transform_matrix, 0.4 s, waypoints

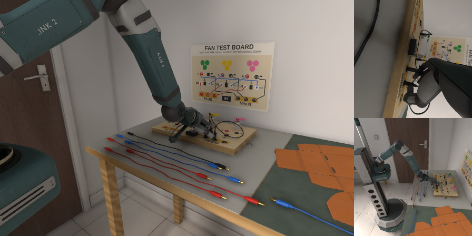R 639 -307 46, 28 -72 -64, 95 31 5, 13, tips 18 28 107, 17 68 108, 7 43 73. Base. Camera -125 -415 364, 90 30 -31, 31 -95 -3
matrix: -0.161 0.948 0.276 0.639 0.618 0.314 -0.720 -0.307 -0.769 0.055 -0.637 0.046; gripper: 0.013; thumb: 0.018 0.028 0.107; index: 0.017 0.068 0.108; middle: 0.007 0.043 0.073
base: 0.000 0.000 0.000

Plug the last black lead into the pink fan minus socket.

matrix: -0.166 0.952 0.258 0.616 0.653 0.302 -0.694 -0.292 -0.739 0.054 -0.672 0.112; gripper: 0.011; thumb: 0.018 0.029 0.107; index: 0.017 0.065 0.108; middle: 0.007 0.044 0.074
